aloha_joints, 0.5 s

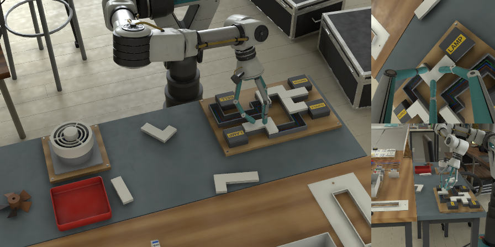R joints 113 9 -99 115 -100 77 95, 421 132 61, 37 13 -92, -90 -21 -39, 31, tips 0 -22 200, 19 11 199, -19 11 199. Torso joints 277. Camera 1679 -414 1372, -69 17 -70, 27 96 -3
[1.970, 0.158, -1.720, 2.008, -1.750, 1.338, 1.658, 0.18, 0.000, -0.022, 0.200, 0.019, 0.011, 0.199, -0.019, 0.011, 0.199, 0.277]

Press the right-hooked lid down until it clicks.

[1.991, 0.094, -1.808, 2.142, -2.022, 1.326, 1.813, 0.16, 0.000, -0.020, 0.200, 0.018, 0.010, 0.199, -0.018, 0.010, 0.199, 0.276]
